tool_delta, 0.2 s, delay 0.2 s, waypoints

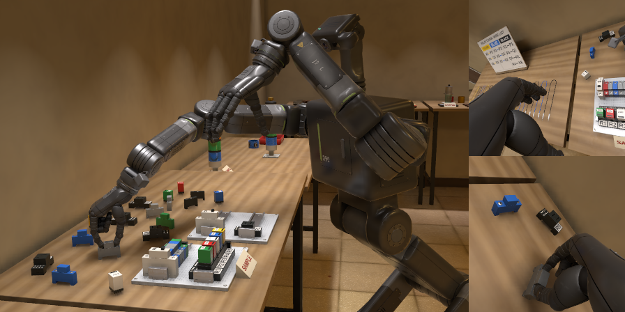R -326 459 1219, 0 100 0, -97 0 -26, 11, tips 15 28 125, 15 65 126, 6 44 74, -10 41 66, -21 39 59. L 4 164 1032, 0 100 0, 92 0 40, 96, tips 15 12 123, 21 -106 124, 4 -106 125, -13 -107 122, -28 -104 102. Base. Camera 502, -1 20 98, 100 3 0

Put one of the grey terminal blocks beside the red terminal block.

R500500490500500501489t501514495i502486495m500500497r500500497l501500497 L500499501500500500500 B500500500
